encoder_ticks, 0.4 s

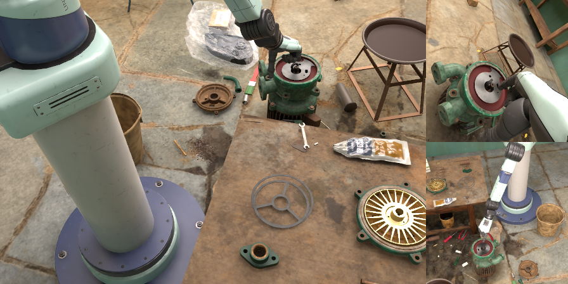R joints -20 102 -21 59 -9 -16 33, 643 65 355, 1 -9 -100, 99 10 0, 60, tips 15 -4 125, 15 99 125, 6 44 74, -10 40 66, -22 39 60. Camera -54 -648 1187, 32 55 -77, 82 -57 -6
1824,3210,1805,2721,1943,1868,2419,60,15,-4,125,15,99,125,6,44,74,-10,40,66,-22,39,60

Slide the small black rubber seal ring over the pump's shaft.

1838,3226,1811,2679,1982,1869,2438,35,15,15,125,15,82,126,6,44,74,-10,40,66,-21,39,59
